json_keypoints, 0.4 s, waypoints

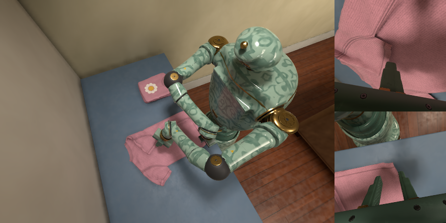R 290 126 79, -14 -1 -99, -6 100 0, 35. L 555 31 42, 41 -4 -91, -54 80 -27, 0. Base. Camera 584 297 971, -16 -43 -89, -92 39 -2
{"right": {"points": [307.0, 127.3, 198.0, 292.1, 98.6, 79.2, 288.8, 153.8, 79.1]}, "left": {"points": [506.6, 34.8, 151.5, 549.8, 38.5, 39.2, 560.7, 22.6, 44.6]}, "base": [0.0, 0.0, 0.000]}

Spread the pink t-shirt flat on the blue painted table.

{"right": {"points": [307.0, 127.4, 198.0, 292.1, 98.7, 79.2, 288.8, 153.9, 79.1]}, "left": {"points": [545.8, 113.8, 201.3, 561.0, 142.2, 82.8, 590.3, 99.6, 87.8]}, "base": [0.2, 0.0, 0.000]}
